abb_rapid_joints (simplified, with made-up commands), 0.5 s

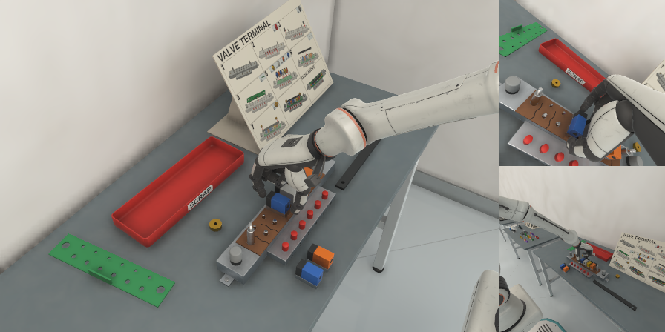R joints 5 9 120 1 16 -10, 631 -27 894, 0 0 -100, 100 -7 0, 42, tips 22 23 176, 22 110 178, 9 61 105, -15 57 94, -30 56 85. Torso joints 449. Base. Camera 310 626 1695, 37 -62 -69, -86 -51 -1
MoveAbsJ [5.4,8.9,120.2,0.8,15.8,-9.8], v10, fine, tool0;
g_MoveTo 41.8;
Set_thumb [21.7,22.8,176.2];
Set_index [21.6,110.4,177.9];
Set_middle [9.2,61.5,105.0];
Set_ring [-14.6,57.5,93.9];
Set_little [-30.4,55.6,84.6];
Set_torso [449.2];
Set_base [0.0,0.0,0.0];

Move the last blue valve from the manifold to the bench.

MoveAbsJ [5.4,8.8,120.2,0.7,15.8,-9.6], v10, fine, tool0;
g_MoveTo 30.2;
Set_thumb [21.8,31.5,176.3];
Set_index [21.6,103.7,177.9];
Set_middle [9.3,61.5,105.1];
Set_ring [-14.6,57.5,93.8];
Set_little [-30.0,55.7,84.6];
